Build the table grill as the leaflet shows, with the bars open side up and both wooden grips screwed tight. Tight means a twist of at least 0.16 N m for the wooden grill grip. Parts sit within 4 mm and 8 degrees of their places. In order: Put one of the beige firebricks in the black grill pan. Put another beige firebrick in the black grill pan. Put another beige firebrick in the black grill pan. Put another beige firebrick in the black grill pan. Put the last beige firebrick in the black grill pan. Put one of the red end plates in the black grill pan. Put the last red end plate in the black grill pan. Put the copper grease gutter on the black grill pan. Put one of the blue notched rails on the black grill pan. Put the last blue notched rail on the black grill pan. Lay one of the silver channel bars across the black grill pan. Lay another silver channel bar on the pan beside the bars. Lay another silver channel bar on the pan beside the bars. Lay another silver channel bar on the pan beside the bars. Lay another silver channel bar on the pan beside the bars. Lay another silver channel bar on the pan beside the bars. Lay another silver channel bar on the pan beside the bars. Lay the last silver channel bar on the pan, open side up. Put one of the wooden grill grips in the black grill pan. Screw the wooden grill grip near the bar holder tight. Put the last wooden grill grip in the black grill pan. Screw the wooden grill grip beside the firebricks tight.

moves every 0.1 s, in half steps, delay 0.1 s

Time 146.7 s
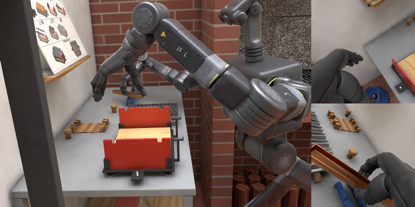C518 R451619658490598483427481434025t515525624i524565625m507565625r490542556l478542551e530599641 L471555444506598519599497486096t515512623i521394624m504394625r487393622l472396602e547555404

R464526404493462503500
R475516427496472502500t501519495r500501499
R485510448496482502500
R495502473497490501500
hold
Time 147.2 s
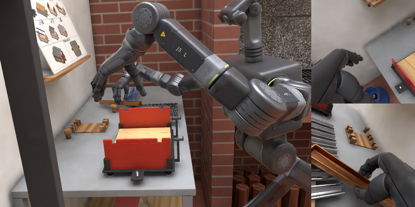C518 R445624642493597478443478421025t515525624i524565625m507565625r490543556l478542551e522602636 L471555444506598519599497486096t515512623i521394624m504394625r487393622l472396602e547555404

hold
hold
R501496498
R501492498 L504494498
R504478498e499486497 L506480499e494494510
R504462498501502503500e500468496 L507462500e490484515
